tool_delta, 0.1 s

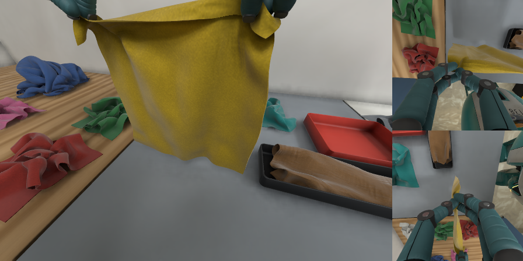R 55 -17 146, 0 100 -1, -30 -1 -96, 0, tips 0 -7 146, 12 1 145, -12 5 147. L -121 -17 198, 0 100 -1, 96 0 -28, 0, tips 0 4 146, 12 -8 148, -12 -2 145. Base. Head 0 38. Camera 248, 0 62 79, 100 0 0

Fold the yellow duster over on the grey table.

R500500500500500500501t500513494i500494497m500488494 L500500500t500486493i500514494m500507497
